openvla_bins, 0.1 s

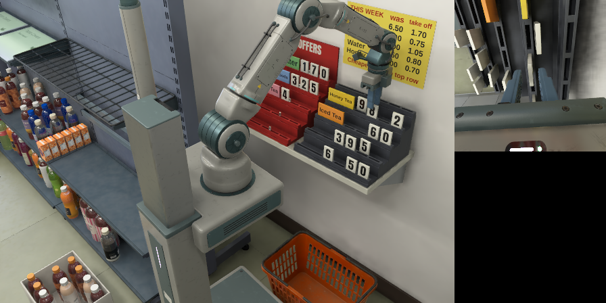R 497 -165 1574, 7 81 58, 74 -43 51, 25. Base. Camera 1016, -7 -81 -58

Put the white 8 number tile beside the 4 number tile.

128 130 129 128 128 128 57 128 128 128
